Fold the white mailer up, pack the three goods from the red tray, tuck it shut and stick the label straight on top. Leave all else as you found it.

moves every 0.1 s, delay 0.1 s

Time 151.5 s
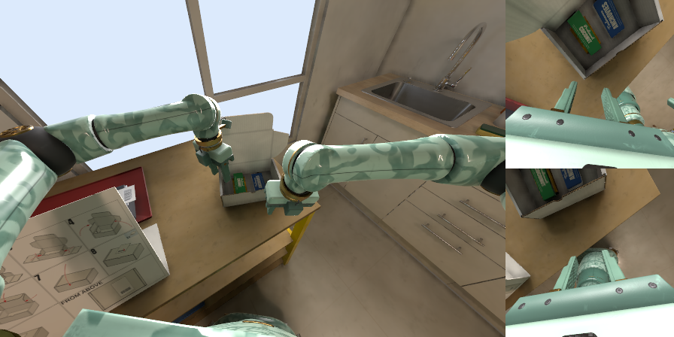C546 R518607313488598515599511508045e595543291 L475604342509600499578492438046e406550310

L501500500 B522448573
B521451567
B518457559
B514465548
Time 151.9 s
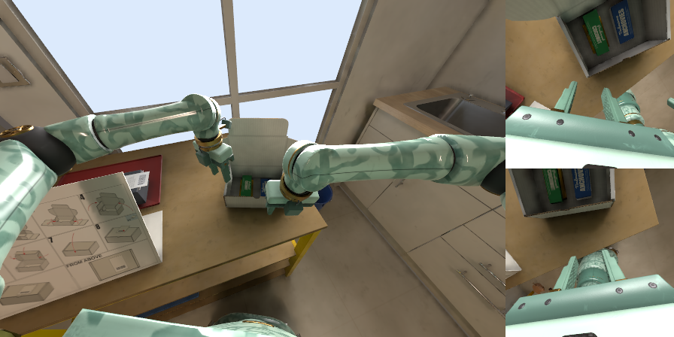C546 R518607313488598515599511508045e595543291 L475604342509600499578492438046e406550309

B510474536
B506484521
hold
hold
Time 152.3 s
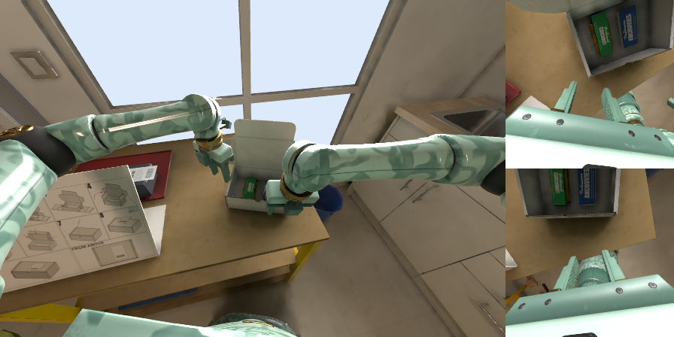C546 R518607312488598515599511508045e595543293 L475604342509600499578492438046e406550308

hold
hold
hold
R512499510501494502500 L493494508501506499500
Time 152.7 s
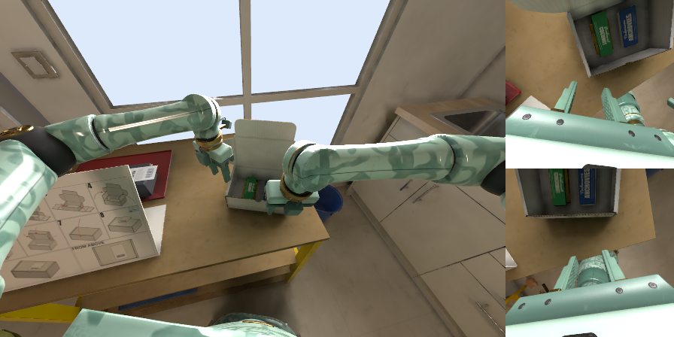C546 R518607313488598515599511508045e596543294 L475604342509600499578492437046e406550308

R524498520502487503500 L485489516501512498500
R535497529502481504500 L480484524502518497500
R540496534503477505500 L478482528502521496500
R543496537503475506500 L475480530503522495500
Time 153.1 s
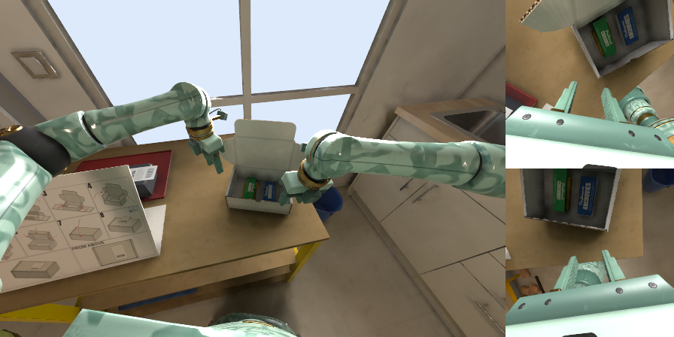C546 R529606322480597514595515529045e605546288 L468599349512599499563491423046e404549307

R544496537503475506500 L477481531503523495500
R544496536504476506500 L486483535504527495500
R543496536505476506500 L497486538506530495500
R538494539509474508500 L508489541507532494500
